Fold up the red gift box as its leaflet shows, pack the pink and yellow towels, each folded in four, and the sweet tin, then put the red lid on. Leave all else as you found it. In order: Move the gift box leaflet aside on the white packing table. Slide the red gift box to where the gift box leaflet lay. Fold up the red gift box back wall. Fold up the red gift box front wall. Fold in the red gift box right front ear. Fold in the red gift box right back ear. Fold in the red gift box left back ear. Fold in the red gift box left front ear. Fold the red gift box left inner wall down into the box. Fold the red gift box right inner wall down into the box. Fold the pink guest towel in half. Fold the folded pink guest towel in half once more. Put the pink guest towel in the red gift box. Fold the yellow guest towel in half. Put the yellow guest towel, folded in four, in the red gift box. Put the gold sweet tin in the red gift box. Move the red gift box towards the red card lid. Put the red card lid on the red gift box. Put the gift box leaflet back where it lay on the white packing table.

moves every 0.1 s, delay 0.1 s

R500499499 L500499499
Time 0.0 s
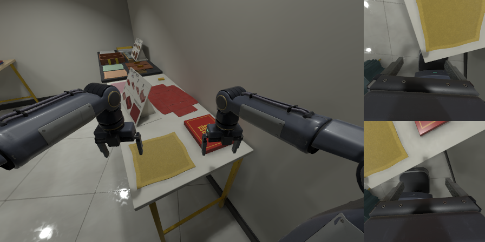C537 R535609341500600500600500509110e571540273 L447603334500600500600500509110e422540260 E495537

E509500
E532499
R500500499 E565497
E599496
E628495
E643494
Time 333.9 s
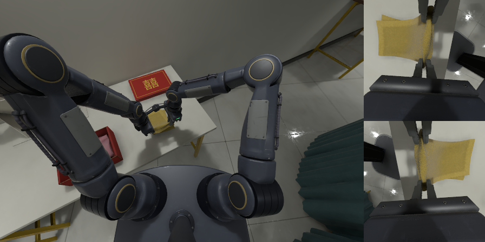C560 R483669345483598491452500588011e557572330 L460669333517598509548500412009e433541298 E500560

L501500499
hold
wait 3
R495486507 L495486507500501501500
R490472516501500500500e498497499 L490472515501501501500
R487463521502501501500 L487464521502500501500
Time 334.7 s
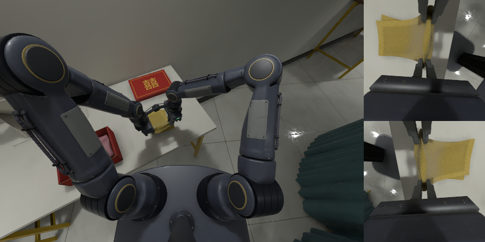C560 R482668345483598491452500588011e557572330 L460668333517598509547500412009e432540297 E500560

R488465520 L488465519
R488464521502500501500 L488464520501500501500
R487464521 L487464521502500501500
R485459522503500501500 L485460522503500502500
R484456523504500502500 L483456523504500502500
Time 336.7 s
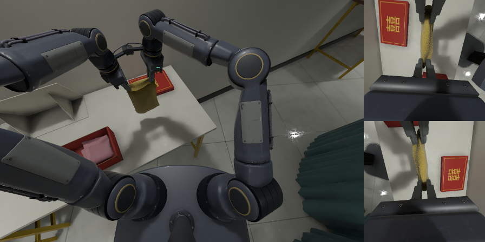C560 R463614371477597503453486587011e541564325 L441614358510597521547514413009e424533271 E500560

hold
hold
hold
hold
hold
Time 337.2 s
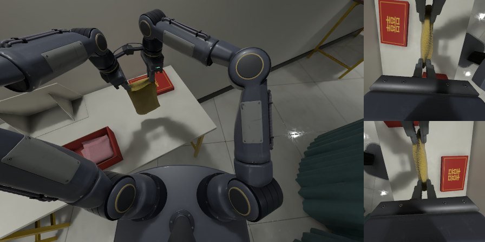C560 R463614371477597503453486587011e542563325 L441614358510597521547514413009e424533271 E500560

hold
hold
hold
hold
hold
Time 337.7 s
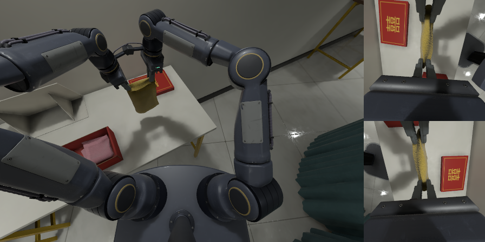C560 R463614371477597503453486587011e542563325 L441614358510597521547514413009e424533271 E500560

hold
hold
hold
hold
hold
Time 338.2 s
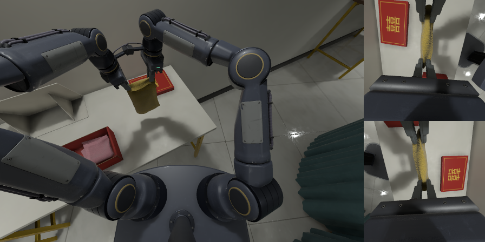C560 R463614371477597503453486587011e542563325 L441614358510597521547514413009e424533271 E500560

hold
hold
hold
hold
hold
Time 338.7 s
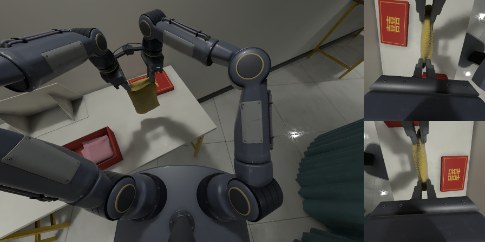C560 R463614371477597503453486587011e542563325 L441614358510597521547514413009e424533271 E500560

hold
hold
hold
hold
hold
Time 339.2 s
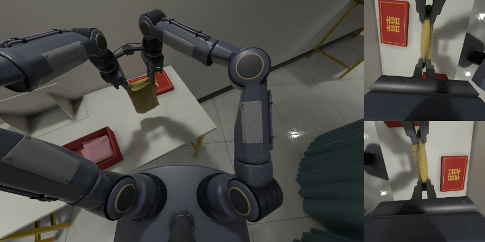C560 R463614371477597503453486587011e542563325 L441614358510597521547514413009e424533271 E500560

hold
hold
hold
hold
B499502500
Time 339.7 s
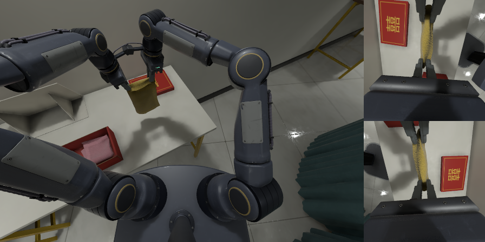C560 R463614371477597503453486587011e542563325 L441614358510597521547514413009e424533271 E500560

B495509500
B490519500
B484530500
B480539500
B475548500
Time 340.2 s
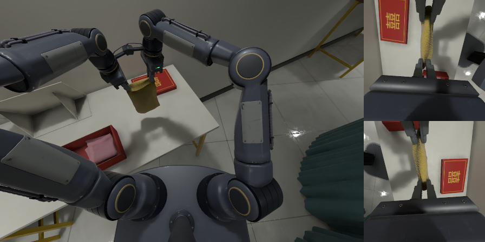C560 R463614370476597503453486587011e541563324 L441614357510597521547514413009e423533271 E500560

B472554500
B469558500
B468560500
B467561500
B467562500
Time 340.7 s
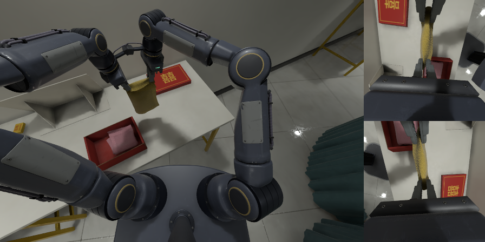C560 R463614370477597503453486587011e539563323 L441614358510597521547514413009e421533270 E500560

B468561499
B471555500
B473550500
L501499499 B478541500
B483533500
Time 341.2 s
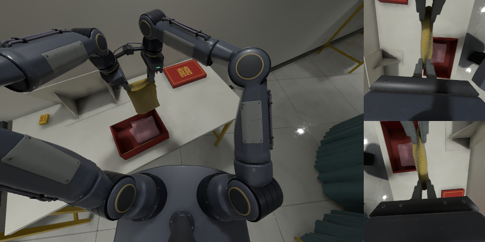C560 R463614371477597503453486587011e543564325 L441615358510597521547514413009e425533272 E500560

B488523500
B493513500
hold
hold
hold
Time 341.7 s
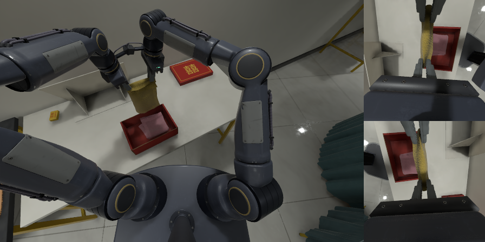C560 R464614371477597503453486587011e543564325 L441614358510597521547514413009e425533272 E500560

hold
hold
L501499499
L502499499
hold
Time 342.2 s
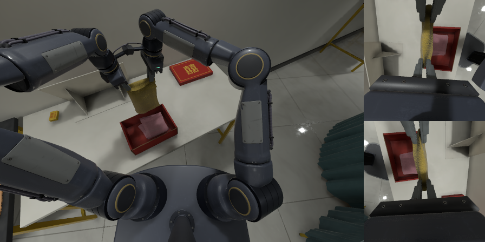C560 R463614371477597503453486587011e542563325 L441615358510597521547514413009e424533271 E500560

hold
hold
hold
hold
hold
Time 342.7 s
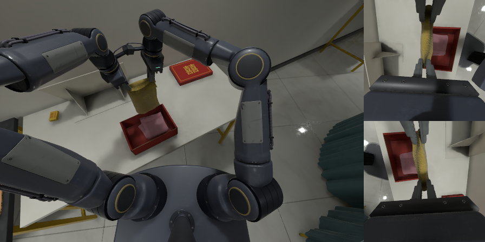C560 R463614371477597503453486587011e542563325 L441614358510597521547514413009e424533271 E500560

hold
hold
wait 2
R504504491 L503504491
R507510485 L506510485
R505520487 L505520487
